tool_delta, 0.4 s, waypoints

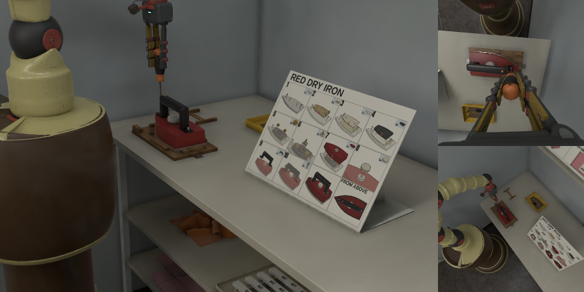R -179 465 1869, 1 100 -1, -64 1 76, 30. Base. Camera 701, 0 37 93, 100 -1 0

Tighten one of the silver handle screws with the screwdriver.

R499500503499501608491 B500500500
